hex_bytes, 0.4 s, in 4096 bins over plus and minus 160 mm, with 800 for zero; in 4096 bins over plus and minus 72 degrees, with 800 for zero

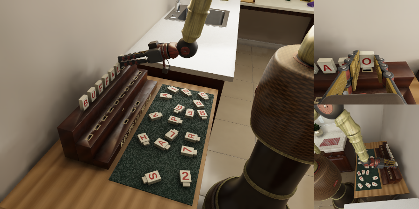R -113 456 937, -90 35 27, 29 1 96, 33. Camera 645, 3 60 80, 100 -5 0

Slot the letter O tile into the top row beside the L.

79F80281D800800800D03
